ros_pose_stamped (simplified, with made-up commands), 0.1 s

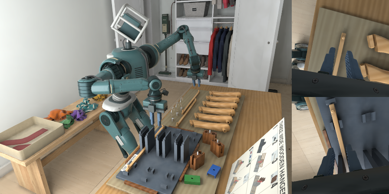R 384 -357 110, 1 -1 -100, 100 0 1, 26. L 407 271 93, 0 35 -94, 100 1 0, 24. Base. Camera 830 -1236 678, -45 80 -40, 88 47 -6
right_pose: {position: {x: 0.3837, y: -0.3566, z: 0.1096}, orientation: {x: 0.706, y: 0.708, z: 0.000, w: 0.006}}
right_gripper: {position: 0.0257}
left_pose: {position: {x: 0.4066, y: 0.2713, z: 0.0925}, orientation: {x: -0.693, y: -0.699, z: -0.125, w: 0.124}}
left_gripper: {position: 0.0236}
base: {forward: 0.0000, left: 0.0000, turn_left: 0.000}

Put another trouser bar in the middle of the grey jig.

right_pose: {position: {x: 0.3836, y: -0.3567, z: 0.1096}, orientation: {x: 0.706, y: 0.708, z: 0.000, w: 0.005}}
left_pose: {position: {x: 0.4065, y: 0.2713, z: 0.0931}, orientation: {x: -0.694, y: -0.698, z: -0.125, w: 0.123}}
base: {forward: -0.0001, left: 0.0000, turn_left: 0.000}
